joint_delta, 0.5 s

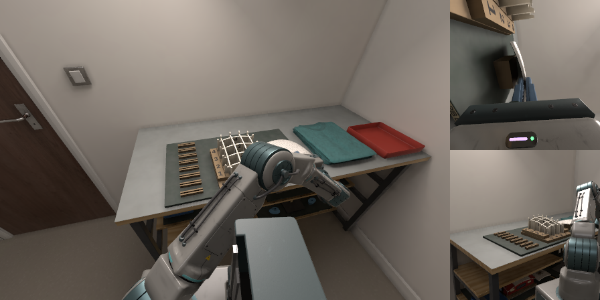R joints 136 54 -25 83 113 89 -42, -424 -496 91, 19 -98 -7, 2 -7 100, 4. Torso joints 429. Base. Head -93 39. Camera -81 64 591, -3 -77 -63, -100 5 0

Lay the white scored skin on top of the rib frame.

R482407489536478487551496 B500500500
